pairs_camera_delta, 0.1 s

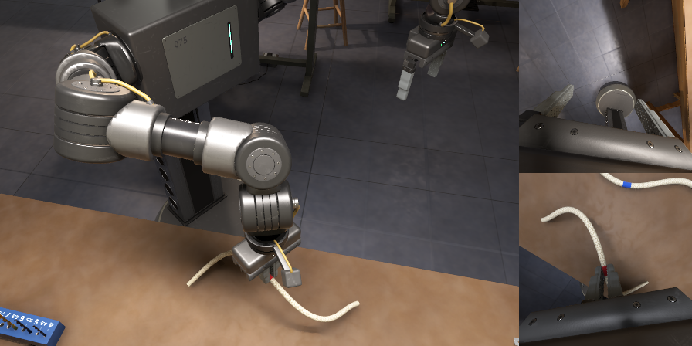R 16 184 736, 4 66 75, -79 48 -39, 8. L 354 -203 893, 3 65 76, -74 53 -42, 110. Camera 1652, -3 -65 -76

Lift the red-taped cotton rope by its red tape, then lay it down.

R: position x=-2 y=-38 z=-45 rotation rx=+0.0 ry=-0.1 rz=+0.2 grip=-8 | L: position x=+0 y=+0 z=+0 rotation rx=+0.0 ry=-0.1 rz=+0.0
